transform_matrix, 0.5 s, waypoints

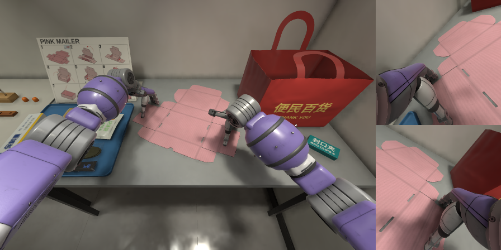R 553 -169 785, -10 5 -99, 91 -40 -11, 96, tips 15 -12 123, 21 106 124, 4 106 125, -13 107 122. L 707 184 784, -10 4 -99, -91 40 11, 96, tips 15 12 123, 21 -106 124, 4 -106 125, -12 -107 122. Base. Head 0 49. Camera 178 0 1264, 66 0 -75, 0 -100 0
right matrix: 0.399 0.912 -0.096 0.553 0.917 -0.396 0.046 -0.169 0.004 -0.106 -0.994 0.785; gripper: 0.096; thumb: 0.015 -0.012 0.123; index: 0.021 0.106 0.124; middle: 0.004 0.106 0.125; ring: -0.013 0.107 0.122
left matrix: -0.399 -0.912 -0.097 0.707 -0.917 0.397 0.042 0.184 0.000 0.105 -0.994 0.784; gripper: 0.096; thumb: 0.015 0.012 0.123; index: 0.021 -0.106 0.124; middle: 0.004 -0.106 0.125; ring: -0.012 -0.107 0.122
base: 0.000 0.000 0.000
head: -0.001 0.849

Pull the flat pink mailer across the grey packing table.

right matrix: 0.399 0.912 -0.096 0.553 0.917 -0.397 0.045 -0.169 0.003 -0.106 -0.994 0.780
left matrix: -0.399 -0.912 -0.096 0.707 -0.917 0.397 0.041 0.184 0.000 0.104 -0.995 0.780
